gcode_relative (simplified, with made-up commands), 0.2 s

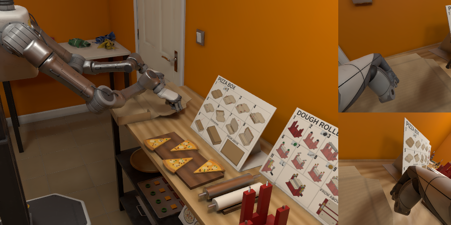R 773 -211 54, 28 -1 -96, 55 -82 16, 0, tips 22 48 87, 19 52 135, 7 47 80, -11 43 71. L 774 17 86, 6 -46 -88, -100 1 -7, 0, tips 22 -48 87, 19 -50 134, 7 -47 80, -11 -43 71. Base. Camera 83 -1601 810, 38 81 -44, 91 -42 0

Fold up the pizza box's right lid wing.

T1 G91 G1 X-0.1 Y1.3 Z-24.5 A3.7 B0.5 C-2.3 S0.0
